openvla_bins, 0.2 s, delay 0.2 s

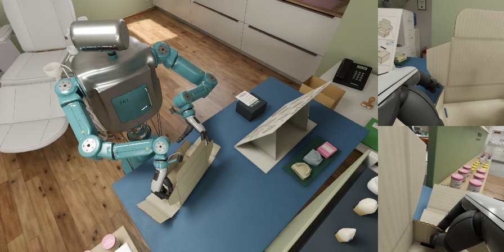R -76 294 879, 47 78 42, -66 62 -42, 0, tips 15 39 124, 17 50 125, 6 45 63. L 20 94 971, -20 97 14, -90 -24 35, 96, tips 17 30 115, 21 -105 124, 4 -106 125. Base. Camera 898, -6 -63 -77

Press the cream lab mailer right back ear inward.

128 128 128 128 128 128 0 128 128 128 128 128 128 128 128 128 125 134 132 127 128 128 255 128 128 128 128 128 128 128 128 128 128 128 128
